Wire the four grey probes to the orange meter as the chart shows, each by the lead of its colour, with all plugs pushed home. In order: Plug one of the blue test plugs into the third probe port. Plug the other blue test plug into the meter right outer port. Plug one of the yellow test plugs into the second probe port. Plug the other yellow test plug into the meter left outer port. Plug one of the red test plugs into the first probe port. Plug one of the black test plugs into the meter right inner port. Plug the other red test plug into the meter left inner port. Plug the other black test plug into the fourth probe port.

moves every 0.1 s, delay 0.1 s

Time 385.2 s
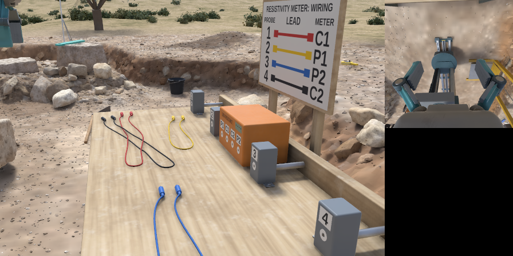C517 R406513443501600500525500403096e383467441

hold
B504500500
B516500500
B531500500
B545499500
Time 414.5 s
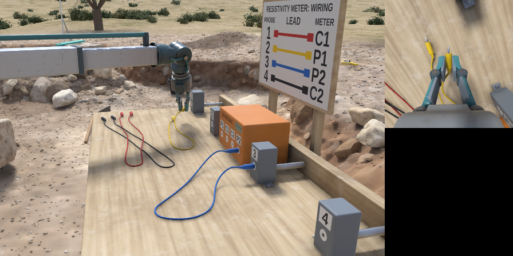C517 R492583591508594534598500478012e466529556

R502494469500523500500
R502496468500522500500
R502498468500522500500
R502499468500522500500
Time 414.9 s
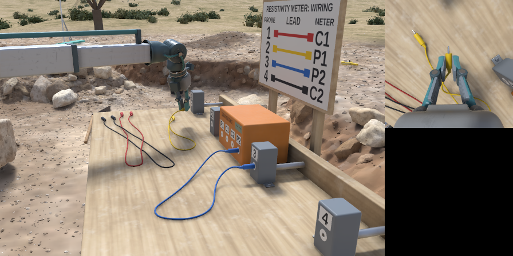C517 R492580580516594531588500452012e462527548

R502500468499523500500
R503501468499523500500
R503502468500523500500
R504503468500522500500
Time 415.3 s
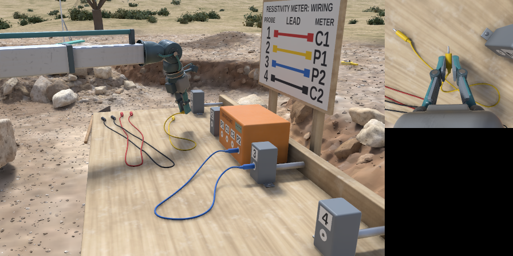C517 R494580569524594524571500430012e458528541

R505503468500522500500
R508505469500522500500
R511507471500523500500
R515510476499523500500
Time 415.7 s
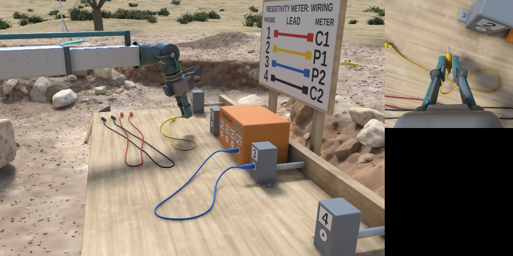C517 R496582557530594518550500413012e458529534

R518512482499522500500
R519512490499517500500
R517510496500511500500
R511506499500506500500
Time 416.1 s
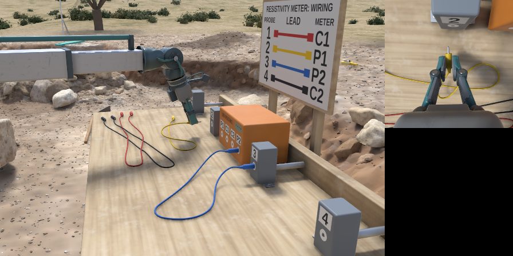C517 R502586552533594509527500404012e462532534

hold
hold
hold
R507500502
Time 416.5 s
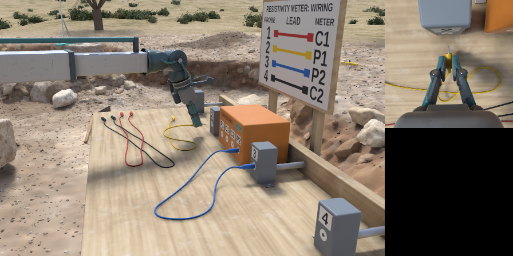C517 R504587552533594508523500403012e463533535

R513500504
R517500504
R515500504
R512499503
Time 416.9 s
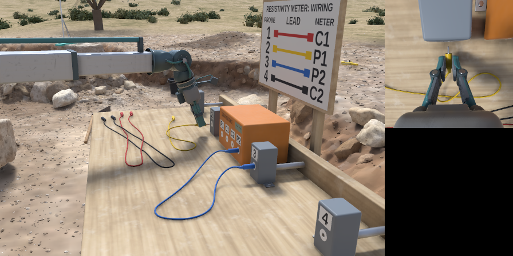C517 R509587553533594508524500403012e468533536

R510499503
hold
R504500501
hold
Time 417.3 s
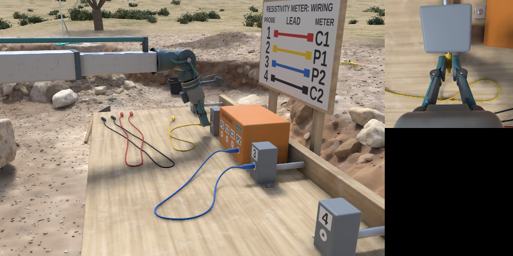C517 R511587553533594508524500403012e471533537

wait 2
R505500502501500498500
R509501502
R512501503501500497500
R513501503
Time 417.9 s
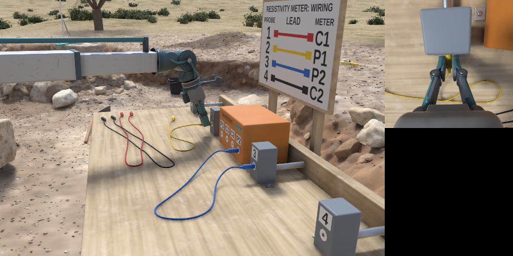C517 R512587554533594508524500403012e471533537

R512501503
hold
hold
R504500502500500498500
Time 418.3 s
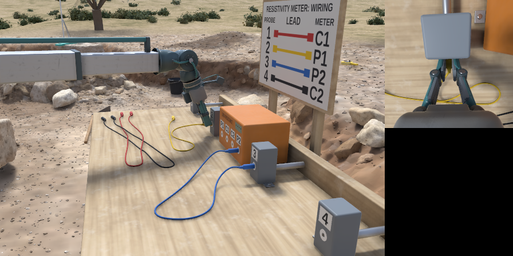C517 R513587554533594508524500403012e472533537

R500500501500500499500
R499499500500500500500
hold
hold
